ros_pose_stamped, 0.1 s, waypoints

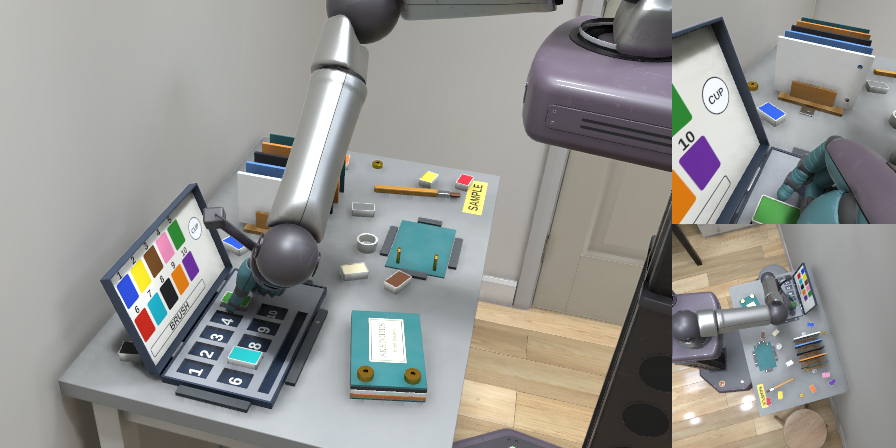R 497 220 25, 48 10 -87, 18 -98 -1, 15, tips 15 25 124, 15 67 125, 6 43 68, -10 42 61, -21 40 55. Base. Camera 27 931 705, 34 -77 -54, -90 -43 4
pose: {position: {x: 0.4968, y: 0.2196, z: 0.0251}, orientation: {x: -0.964, y: -0.085, z: -0.249, w: 0.030}}
gripper: {position: 0.0151}
thumb: {thumb_x: 0.0145, thumb_y: 0.0252, thumb_z: 0.1244}
index: {index_x: 0.0151, index_y: 0.0673, index_z: 0.1252}
middle: {middle_x: 0.0063, middle_y: 0.0434, middle_z: 0.0681}
ring: {ring_x: -0.0095, ring_y: 0.0416, ring_z: 0.0611}
little: {little_x: -0.0214, little_y: 0.0400, little_z: 0.0551}
base: {forward: 0.0000, left: 0.0000, turn_left: 0.000}

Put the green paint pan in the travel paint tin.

pose: {position: {x: 0.4968, y: 0.2196, z: 0.0291}, orientation: {x: -0.964, y: -0.086, z: -0.249, w: 0.030}}
gripper: {position: 0.0158}
thumb: {thumb_x: 0.0146, thumb_y: 0.0248, thumb_z: 0.1243}
index: {index_x: 0.0150, index_y: 0.0680, index_z: 0.1251}
middle: {middle_x: 0.0063, middle_y: 0.0434, middle_z: 0.0701}
ring: {ring_x: -0.0095, ring_y: 0.0416, ring_z: 0.0631}
little: {little_x: -0.0214, little_y: 0.0395, little_z: 0.0571}
base: {forward: -0.0008, left: 0.0006, turn_left: 0.000}
